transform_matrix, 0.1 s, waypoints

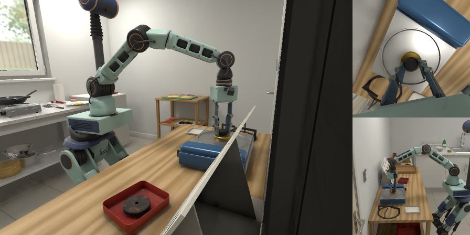R 656 4 111, 0 -1 -100, -77 -64 0, 41. Base. Camera 753 -789 354, -35 91 -24, 93 36 -2
matrix: 0.642 -0.767 0.005 0.656 -0.767 -0.642 -0.013 0.004 0.013 0.004 -1.000 0.111; gripper: 0.041
base: 0.000 0.000 0.000

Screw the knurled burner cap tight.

matrix: 0.047 -0.999 0.007 0.656 -0.999 -0.047 -0.006 0.004 0.006 -0.006 -1.000 0.111; gripper: 0.032
